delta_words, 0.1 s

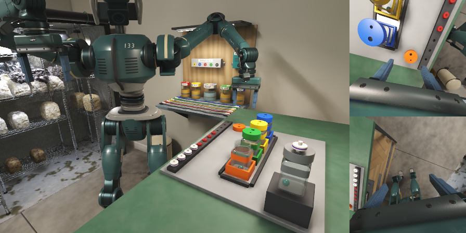R -389 74 596, 0 100 0, -100 0 5, 110. L 302 249 830, 0 100 -1, -84 0 55, 73. Base. Camera 390, -1 34 94, 100 3 0

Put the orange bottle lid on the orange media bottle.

R right 0 L left 6 down 24 away 11 ccw 29 tipleft 1 B500500500
